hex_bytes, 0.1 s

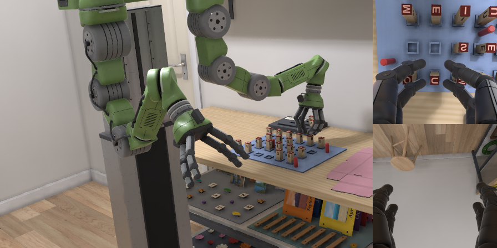R 26 435 1105, 44 71 -55, 77 0 63, 126, tips 18 -74 147, 18 74 147, -18 74 147, -18 -74 147. L 410 645 1939, -22 96 -19, -66 0 75, 28, tips 18 22 146, 18 -22 147, -18 -22 146, -18 22 147. Base. Camera 1518, -3 28 96, 99 10 0

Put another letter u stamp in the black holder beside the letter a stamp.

8008008008008008000008008008008008008008008008008008008007FC7F8809800800800C7A800800800800800800800800800800800800800800800
